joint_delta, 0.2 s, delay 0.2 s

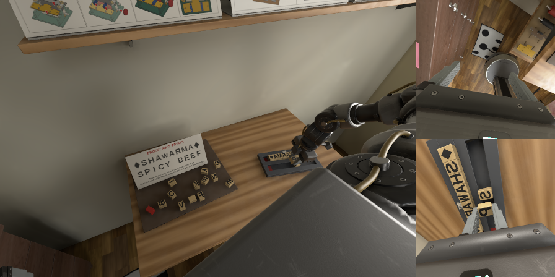R joints 60 91 -105 94 -37 -6 27, 290 -662 64, 13 -6 -99, -90 42 -14, 29. L joints -59 141 26 128 -42 -5 163, 399 345 204, 0 0 -100, 0 -100 0, 110. Torso joints 849. Base. Head -35 47. Camera 115 -46 744, 56 -39 -73, -57 -82 0

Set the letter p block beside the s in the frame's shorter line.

R479483486484534501503492 B500500500
